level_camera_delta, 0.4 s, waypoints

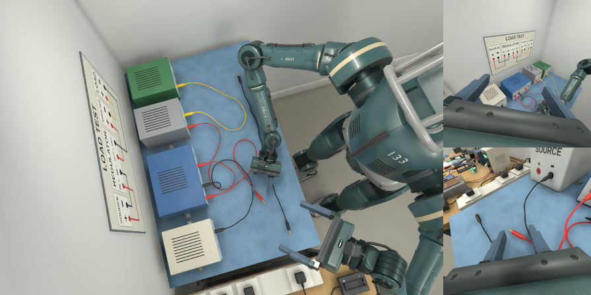R 88 1235 186, -18 57 -80, -98 -2 21, 47. L 135 795 30, -85 30 43, 50 18 85, 110. Base. Camera 1291, -5 96 28, 100 5 0

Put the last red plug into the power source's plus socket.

R499521489500500499496
